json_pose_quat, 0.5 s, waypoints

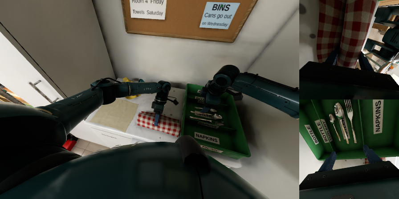R 518 -141 156, 21 -1 -98, -98 -2 -21, 83. L 406 77 34, -58 -2 -82, -82 -2 58, 57. Base. Camera 103 24 581, 62 20 -75, 31 -95 0
{"right": {"position": [0.518, -0.141, 0.156], "rotation": [0.071, -0.708, 0.698, -0.080], "gripper": 0.083}, "left": {"position": [0.406, 0.077, 0.034], "rotation": [0.218, 0.685, -0.663, -0.209], "gripper": 0.057}, "base": [0.000, 0.000, 0.000]}

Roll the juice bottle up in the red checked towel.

{"right": {"position": [0.517, -0.141, 0.157], "rotation": [0.072, -0.708, 0.698, -0.081]}, "left": {"position": [0.400, 0.077, 0.036], "rotation": [0.221, 0.684, -0.663, -0.208], "gripper": 0.048}}
